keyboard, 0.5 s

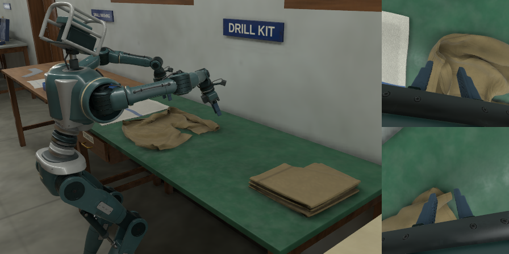R 112 614 1844, 36 93 9, 26 0 -97, 33. L -158 605 2111, 20 97 15, 59 0 -81, 48. Base. Camera 1519, -1 35 94, 100 4 0

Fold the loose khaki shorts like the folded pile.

R> f42 L> f41
